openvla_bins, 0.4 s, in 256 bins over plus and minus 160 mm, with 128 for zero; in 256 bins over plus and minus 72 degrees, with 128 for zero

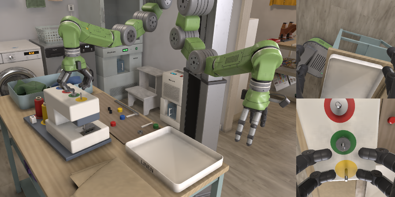R -300 -34 1061, -2 92 39, 77 -24 59, 37, tips 18 -26 131, 18 26 131, -18 24 130, -18 -23 130. L 343 106 846, -1 92 39, -61 30 -73, 126, tips 18 74 147, 18 -74 147, -18 -74 147, -18 74 147. Base. Camera 1422, 1 -92 -39

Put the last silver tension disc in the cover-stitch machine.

183 118 139 128 128 128 73 128 128 128 128 128 128 128 128 128 128 128 128 128 128 128 128 128 128 255 128 128 128 128 128 128 128 128 128 128 128 128 128 128 128
